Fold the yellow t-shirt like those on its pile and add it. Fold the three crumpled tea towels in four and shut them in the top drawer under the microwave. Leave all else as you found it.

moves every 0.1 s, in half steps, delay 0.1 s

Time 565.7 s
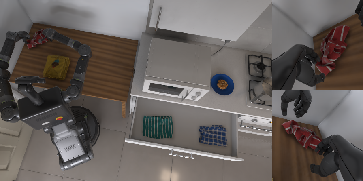C571 R320880495493599507432490572035t515521624i521572625m504572625r488572621l472574609e412840440 L274883489500600497513497401036t515478624i521428626m504428625r487428621l472426609e261846390

Rt500474500i502524501m502525502r501471473l505474487
Rt500473497i502522498m502529499r502472455l507465466
Ri501516497m502521498r502485456l504476457
Rt500491498m501511498r501497477
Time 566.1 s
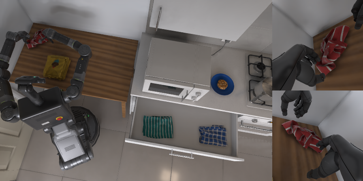C571 R320880495493599507432490572084t515497625i523598627m505596627r489543593l477547594e412840440 L274883489500600497513497401036t515478624i521428626m504428625r487428621l472426609e261846390

Rl500500484
Rr500500498
Rr500501497l500501497
Rr500500498l500501499
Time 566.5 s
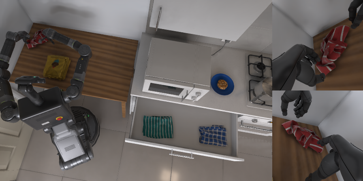C571 R320880495493599507432490572096t515488623i523604625m506606625r490540569l479538561e412840440 L274883489500600496513497401036t515478624i521428626m504428625r487428621l472426609e261846390

Rr500500498
Rr500500499
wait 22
R493502502t500510501i500495500m500494500 L495494496500502500500
R489510509t500516501i500489500m500488500 L490492497500504500500
R483514513t500515501i500490500m500487500 L484490498501504498500
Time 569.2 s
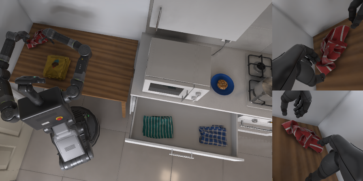C571 R320880495493599507432489572096t515490624i523602625m506605625r490540566l478539560e411840440 L274882489500600496512496401036t515478624i521428626m504428625r487428621l472426609e261845390

R481516516502500501500t500512500i501494499m500488500 L482490497503504500500
R477516518t500513500i501493499m500488500 L481490496503506500500
R476518520t500514500i500489500m500488500 L482488497502508501500
R473518520502500501500t500513500i500489500m500488500 L482488497500508500500
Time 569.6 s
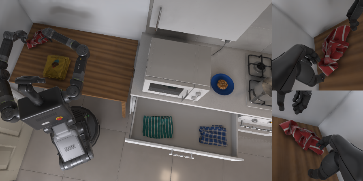C571 R316884499492599508432489572065t515509624i524591626m506588625r490540566l478539560e407843441 L270881489500600498508498400036t515478624i521428626m504428625r487428621l472426609e260845389

R472518522t500509500i500488500m500488500 L485488497501508498500
R472520522t500502500i500489500m500493500 L488490496503506500500
R467518521503500500500t500501500i500495500m500495500 L489492495503504500500
R467516521t500498500m500499500 L492492494502504501500
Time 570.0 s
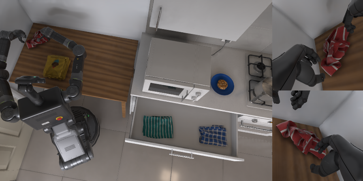C571 R311889504492599508432489572038t515521624i524575626m506574625r490540566l478539560e399846441 L267879490500600498503498400036t515478624i521428626m504428625r487428621l472426609e259845389

R467518521502500501500t501509498i500496499m500495499r500500499l501500499 L492492494500504500500
R467518521t500501500i500497500m500498500r500500499l501500500 L494490495500504500500
R466514520t500508499i499495499m500496499l500500499 L495492496
R465512517t501517496i499491498m500492498r500500497l500500497 L495492496503502500500
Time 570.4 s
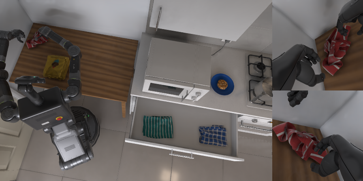C571 R304893509491599509432488572030t515525624i524571625m506570625r490540566l479539559e389849441 L266878489500600499500499400036t515478624i521428626m504428625r487428621l472426609e259844389

R467510515t500498500i500501500m500501500r500500501l500499500 L496494495503502500500
R471510513m500504501l500500501 L496494495
R473510513r500500502 L498496496500502500500
R476506512m500502501 L501496496500504500500
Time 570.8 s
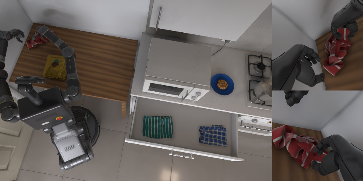C571 R297896513491599508432488572026t515528623i523569625m506569624r490540566l479539559e377851439 L265877489500600500499500400036t515478624i521428626m504428625r487428621l472426609e258844388

R480504507502500501500 L501496496
R489500502
hold
hold
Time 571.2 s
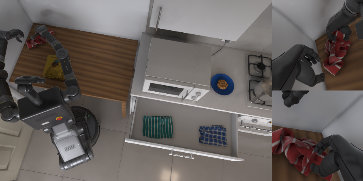C571 R292897515491599509431487572033t515523624i524571625m506571625r490540566l478539559e366852436 L264877489500600500497500400036t515478624i521428626m504428625r487428621l472426609e258844388

R504498495
hold
hold
hold
R505498494
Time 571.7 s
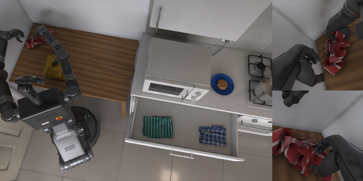C571 R292898515491599509432487572033t515523624i524571625m506571625r490540566l478539559e366852436 L264877489500600500497500400036t515478624i521428626m504428625r487428621l472426609e258844388

hold
hold
R502496494
hold
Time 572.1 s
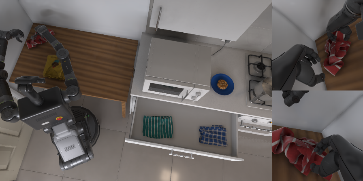C571 R293898515491599509432487572033t515523624i524571625m506571625r490540566l478539559e367852436 L264876489500600500497500400036t515478624i521428626m504428625r487428621l472426609e258844388

R502496494502498501500t500498500i500502500m500502500
R501498496502494501500
R499500494502490501500
R498502493502488501500
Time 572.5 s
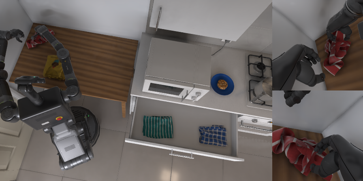C571 R293898515490599509430486570036t515521624i524573625m506573625r490540566l478539559e368853436 L264876489500600500497500400036t515478624i521428626m504428625r487428621l472426609e258844388

R500504493502488501500
R500506493502486501500
R499510494502488501500
R501514496
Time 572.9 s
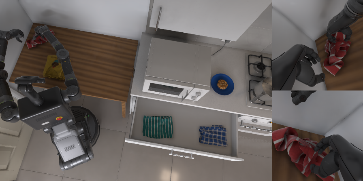C571 R292899515489599509424485563037t515521624i524573625m506573625r490540566l478539559e367854436 L264877489500600500497500400036t515478624i521428626m504428625r487428621l472426609e258844388

R504520495
R504524495500500500500
R504526495
R502524494
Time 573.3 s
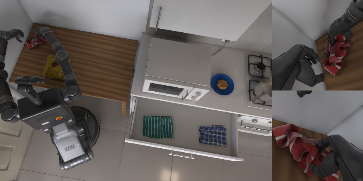C571 R292904515488599509423485562037t515521624i524573625m506573625r490540566l478539559e365856435 L264877489500600500497500400036t515478624i521428626m504428625r487428621l472426609e258844388

R503524492
R503522492
R504520495
R502518494
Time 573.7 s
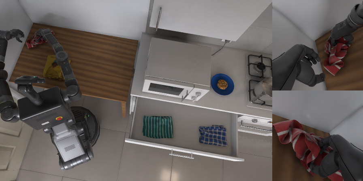C571 R292910515488599509423485562037t515521624i524573625m506573625r490540566l478539559e363859434 L264877489500600500497500400036t515478624i521428626m504428625r487428621l472426609e258844388

R503518492
R505516494
R505512494
Rt500499501
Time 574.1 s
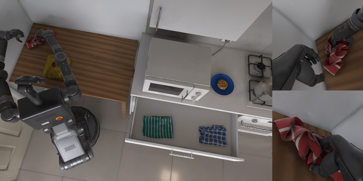C571 R292913515488599509423485562036t515521624i523573625m506573625r490540566l478539559e361861432 L264876489500600500497500400036t515478624i521428626m504428625r487428621l472426609e258844388

hold
Ri500500501
hold
Rt500504500i500495500m500495500
R505502494i500493499
R506502492t500505500i500493499m500495500
